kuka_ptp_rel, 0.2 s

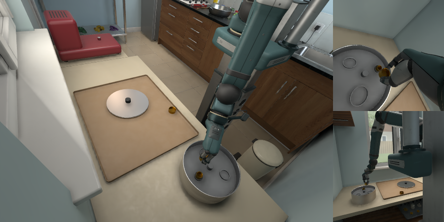R joints -35 54 110 -21 0, 498 326 141, 0 0 -100, 82 58 0, 15, tips 15 26 125, 16 67 126, 7 44 63. Torso joints 827. Base. Camera 815 434 626, -46 -53 -71, -83 54 14

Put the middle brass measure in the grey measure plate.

PTP_REL {A1 -4.72, A2 -0.80, A3 0.40, A4 0.33, A5 0.05}
GRIP(0.2)
